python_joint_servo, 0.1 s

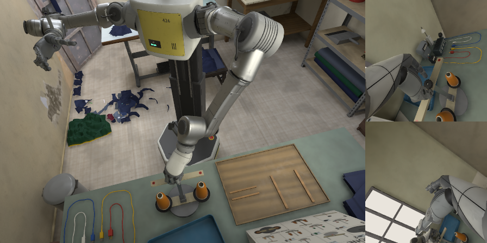R joints 26 80 -3 126 -104 22 -66, 533 -182 700, 23 97 8, 97 -22 -5, 104, tips 9 -10 133, 25 112 135, 7 113 135, -11 113 131. L joints 106 61 -145 106 13 -18 121, 673 272 308, -1 -1 -100, -98 20 0, 22, tips 14 -24 134, 16 -78 135, 7 -47 80, -11 -43 71. Torso joints 918. Base. Camera 965 495 1104, -54 -29 -79, -37 92 -9
right.servo_j([0.453, 1.390, -0.048, 2.199, -1.819, 0.384, -1.147])
right.gripper.move(0.104)
right.move_thumb(0.009, -0.010, 0.133)
right.move_index(0.025, 0.112, 0.135)
right.move_middle(0.007, 0.113, 0.135)
right.move_ring(-0.011, 0.113, 0.131)
left.servo_j([1.847, 1.056, -2.534, 1.858, 0.234, -0.320, 2.114])
left.gripper.move(0.022)
left.move_thumb(0.014, -0.024, 0.134)
left.move_index(0.016, -0.078, 0.135)
left.move_middle(0.007, -0.047, 0.080)
left.move_ring(-0.011, -0.043, 0.071)
torso.move(0.918)
base.move(0.000, 0.000, 0.000)

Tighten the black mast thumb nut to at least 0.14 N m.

right.servo_j([0.452, 1.389, -0.050, 2.198, -1.818, 0.382, -1.149])
left.servo_j([1.834, 1.004, -2.435, 1.968, 0.600, -0.717, 2.197])
left.move_index(0.016, -0.077, 0.135)
left.move_middle(0.006, -0.047, 0.080)
left.move_ring(-0.011, -0.043, 0.072)
base.move(0.000, 0.000, -0.001)
